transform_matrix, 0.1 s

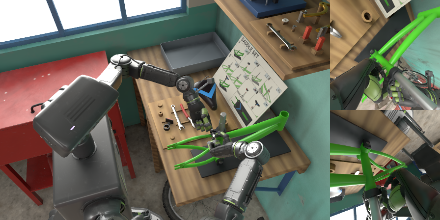R 473 115 992, -8 99 -9, -64 -13 -76, 2, tips 16 35 107, 18 58 109, 7 45 62, -10 43 56, -22 42 51. L 475 139 989, 1 -99 -11, -33 -11 94, 1, tips 17 -34 107, 18 -58 108, 6 -44 68, -10 -42 60, -21 -40 55. Base. Camera 153 -462 1898, 14 64 -75, 96 -28 -5
right matrix: 0.764 -0.640 -0.085 0.473 0.004 -0.127 0.992 0.115 -0.646 -0.758 -0.095 0.992; gripper: 0.002; thumb: 0.016 0.035 0.107; index: 0.018 0.058 0.109; middle: 0.007 0.045 0.062; ring: -0.010 0.043 0.056; little: -0.022 0.042 0.051
left matrix: 0.945 -0.326 0.012 0.475 -0.024 -0.107 -0.994 0.139 0.326 0.939 -0.109 0.989; gripper: 0.001; thumb: 0.017 -0.034 0.107; index: 0.018 -0.058 0.108; middle: 0.006 -0.044 0.068; ring: -0.010 -0.042 0.060; little: -0.021 -0.040 0.055
base: 0.000 0.000 0.000

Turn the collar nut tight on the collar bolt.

right matrix: 0.763 -0.641 -0.085 0.473 0.003 -0.128 0.992 0.115 -0.646 -0.757 -0.096 0.992; gripper: 0.007; thumb: 0.016 0.030 0.107; index: 0.018 0.062 0.109; middle: 0.007 0.044 0.063; ring: -0.010 0.042 0.056; little: -0.021 0.041 0.051
left matrix: 0.945 -0.326 0.013 0.475 -0.023 -0.107 -0.994 0.139 0.325 0.939 -0.109 0.989; gripper: 0.000; thumb: 0.018 -0.037 0.105; index: 0.019 -0.054 0.107; middle: 0.006 -0.044 0.067; ring: -0.010 -0.042 0.059
